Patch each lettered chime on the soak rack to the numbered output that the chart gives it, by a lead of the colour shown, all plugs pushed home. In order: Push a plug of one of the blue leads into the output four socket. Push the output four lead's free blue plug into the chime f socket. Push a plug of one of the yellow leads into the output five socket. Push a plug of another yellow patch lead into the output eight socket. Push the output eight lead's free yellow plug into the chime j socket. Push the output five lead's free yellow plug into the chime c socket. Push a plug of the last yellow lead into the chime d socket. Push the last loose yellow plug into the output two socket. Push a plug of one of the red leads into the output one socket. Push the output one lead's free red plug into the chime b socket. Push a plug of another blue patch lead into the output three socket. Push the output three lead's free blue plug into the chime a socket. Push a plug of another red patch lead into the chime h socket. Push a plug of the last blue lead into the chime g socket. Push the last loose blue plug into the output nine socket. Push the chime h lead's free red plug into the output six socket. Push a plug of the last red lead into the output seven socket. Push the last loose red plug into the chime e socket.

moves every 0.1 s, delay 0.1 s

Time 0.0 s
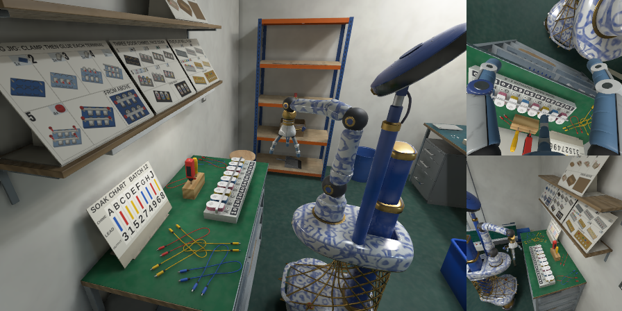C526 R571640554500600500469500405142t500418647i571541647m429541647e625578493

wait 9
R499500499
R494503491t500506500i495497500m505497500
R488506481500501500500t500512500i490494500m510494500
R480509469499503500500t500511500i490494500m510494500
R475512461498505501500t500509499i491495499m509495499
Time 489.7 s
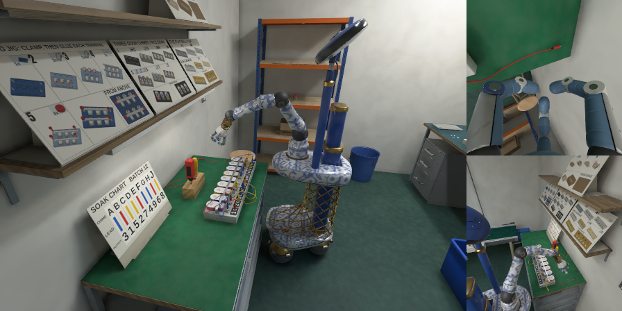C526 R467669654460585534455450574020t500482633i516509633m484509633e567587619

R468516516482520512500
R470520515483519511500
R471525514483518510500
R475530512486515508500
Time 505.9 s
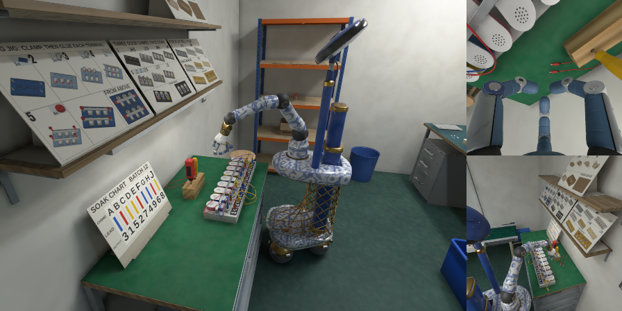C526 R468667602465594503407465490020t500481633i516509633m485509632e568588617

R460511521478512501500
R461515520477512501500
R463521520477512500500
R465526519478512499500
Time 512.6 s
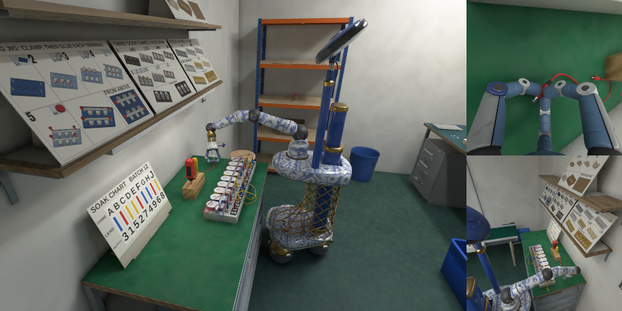C526 R464704642508586449422474443005t500487632i506503629m490507632e535624663

R502509503
R501508501500500499500t500506496m504492495
R500507500i501500501
R500505500
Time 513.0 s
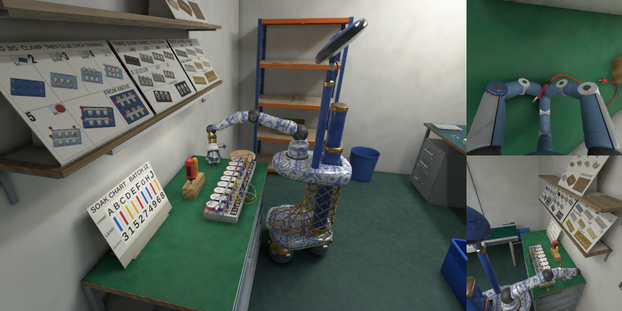C526 R465708643509586449422475443007t500486632i509505631m490507632e535626663

R500503500
R500503500
Rt500507495i499499500m505492494
Ri498498500m506492493
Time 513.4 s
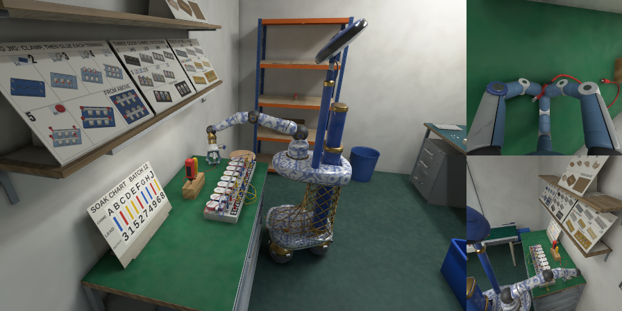C526 R465708643509586449422474443007t500486632i509505630m490506632e535627663

Ri497498500
hold
Rt500506496i498499500m505494495
Rt500502499i499499500m502498498
Rt500499500i501500500m499500500
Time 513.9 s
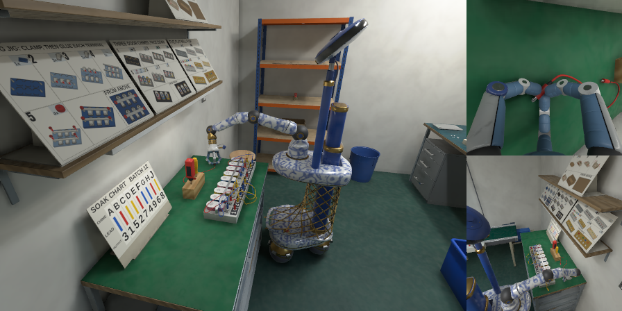C526 R465708643509586449422474443007t500486632i509505630m490506632e535627663

Rt500498500i501501500m499501500
Rt500497500i502501500m498501500
Rt500497500i503502500m497501500
Rt500493501i506503501m493503500
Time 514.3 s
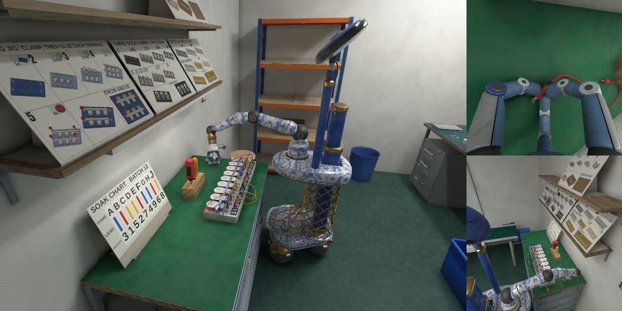C526 R465709643509586449422475443011t500485631i511506630m489507632e535627663

Rt500491502i507504502m491504501
Rt500491502m490504501
Rt500492502i504502502m491504501
R500501501t500493502
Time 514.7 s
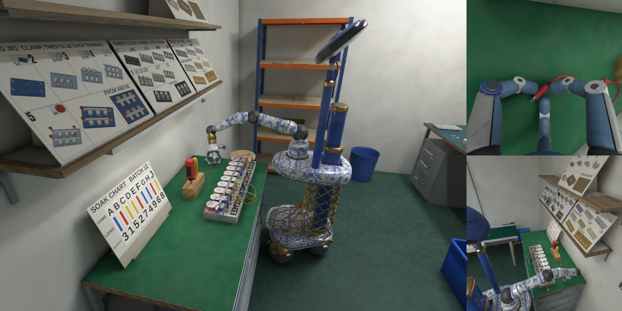C526 R465708643509586449422475443024t500479631i517509632m482511631e535627663

R500494501i501501501m494502502
R500485501
R500474500t500500501m500499501
R501471499t500504500m504498500e505485496
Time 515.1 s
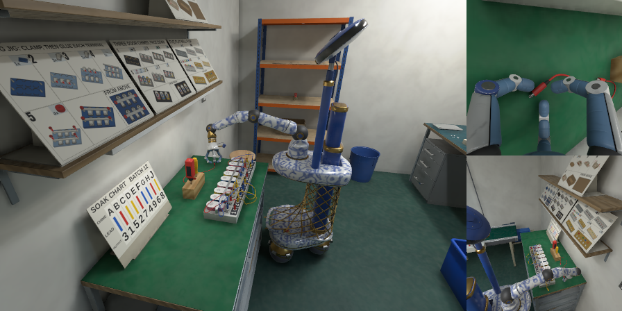C526 R465703643509586449422475443032t500474633i518510632m477513633e536624663

R500480500t500505499e503491496
hold
R500499500m502499500
hold
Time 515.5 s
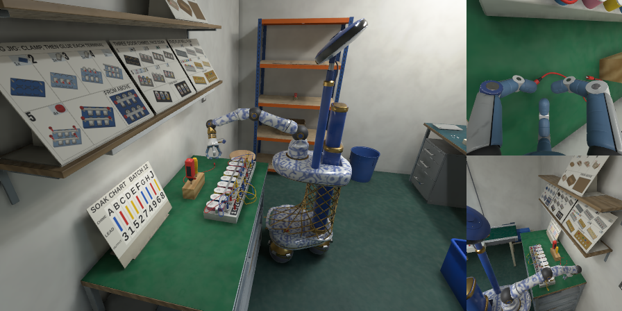C526 R465698643509586449422475443026t500479632i518510632m481511633e536621662

hold
B497505501
B491513502
B484522503
B479528505
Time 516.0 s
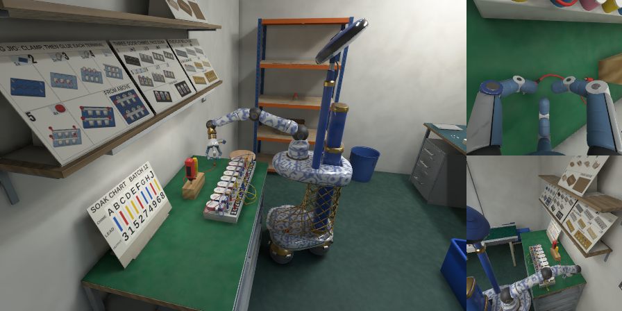C526 R466698638510586449422475443025t500479632i518510632m482510633e538621656

R500500500 B477532505
B477532505
B480528505
B484522504
